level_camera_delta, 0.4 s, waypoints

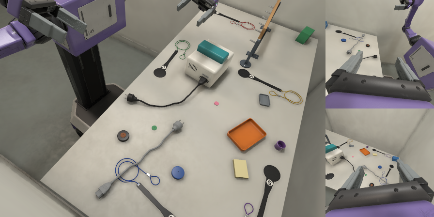R -192 325 444, 88 36 -31, -15 -40 -90, 94. L 147 450 776, -66 32 -68, -75 -16 65, 94. Base. Camera 1572, 8 82 57, 100 -9 0

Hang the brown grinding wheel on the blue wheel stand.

R505501499500500501500 L505502499500500501500 B524501547
